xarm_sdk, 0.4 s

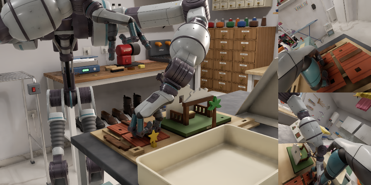R 589 219 312, 14 22 -96, 53 81 26, 85, tips 21 -13 152, 22 129 153, 9 54 93. L 678 248 18, -8 -4 -100, -36 93 -1, 11, tips 24 -36 133, 26 -80 135, 9 -54 93. Camera 1518 12 396, -94 24 -24, 26 97 -3
right.set_servo_cartesian([589.2, 218.8, 311.8, 164.7, -0.1, 146.7])
right.set_gripper_position(605)
right.move_thumb(21.2, -13.4, 152.0)
right.move_index(21.7, 129.5, 152.8)
right.move_middle(8.9, 54.0, 92.7)
left.set_servo_cartesian([677.5, 247.8, 18.1, -179.5, -5.2, -158.7])
left.set_gripper_position(78)
left.move_thumb(24.4, -36.0, 133.1)
left.move_index(26.3, -80.4, 134.9)
left.move_middle(8.9, -54.1, 92.7)

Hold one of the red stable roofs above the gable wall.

right.set_servo_cartesian([589.4, 218.9, 311.9, 164.7, -0.1, 146.7])
right.set_gripper_position(608)
right.move_thumb(21.3, -13.6, 152.0)
right.move_index(21.7, 130.0, 152.5)
right.move_middle(8.8, 54.1, 92.0)
left.set_servo_cartesian([677.3, 248.0, 17.6, -179.6, -5.2, -158.7])
left.set_gripper_position(40)
left.move_thumb(24.4, -38.8, 133.1)
left.move_index(26.5, -74.7, 134.9)
left.move_middle(8.9, -54.1, 92.8)
